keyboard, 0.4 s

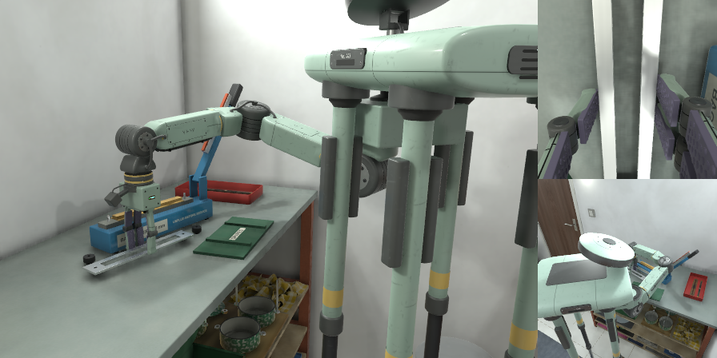R -294 401 979, 0 100 0, -80 0 59, 47. Base. Camera 436, 0 24 97, 100 -1 0

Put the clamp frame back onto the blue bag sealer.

> a2 r76 w16 x10
